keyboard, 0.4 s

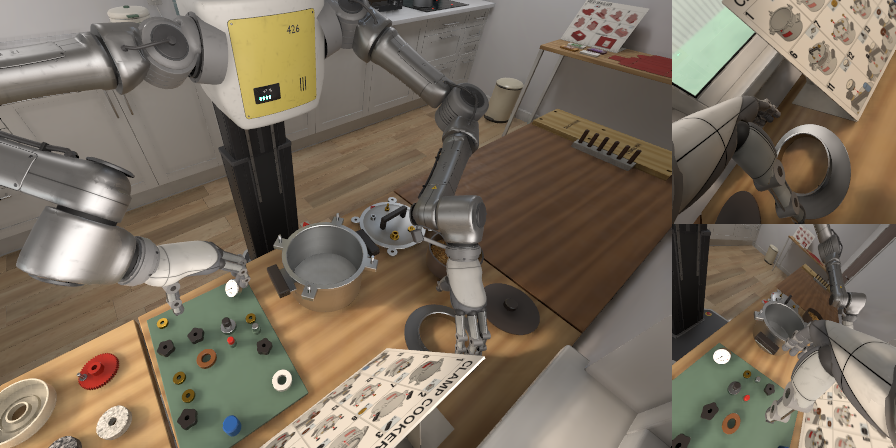R -221 481 310, 0 100 0, 79 0 61, 94, tips 10 -4 134, 25 106 136, 6 106 136, -11 107 131. L 255 617 329, 1 100 -3, -12 3 99, 104, tips 7 25 126, 25 -127 125, 7 -128 126, -11 -128 122. Base. Camera 703, 1 71 71, 100 -2 0

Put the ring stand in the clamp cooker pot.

R> a19 r9 s21 e16 L> f21 s2 e1
